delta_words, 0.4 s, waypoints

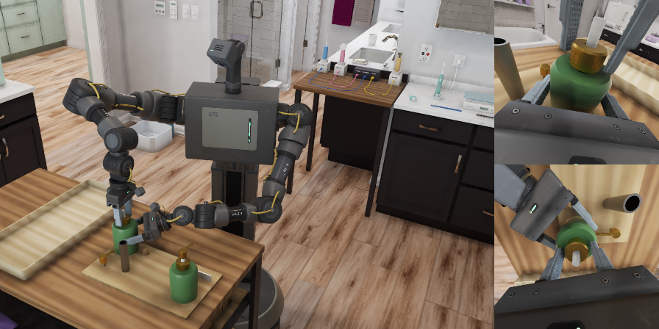R -382 937 1328, -1 100 0, -31 0 -95, 51. L -384 1006 1328, -94 26 -22, -23 0 97, 86. Base. Camera 1078, 2 48 88, 100 -4 0

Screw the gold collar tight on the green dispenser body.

R right 0 tipaway 0 close 49 L away 1 tipaway 0 close 10 B500500500
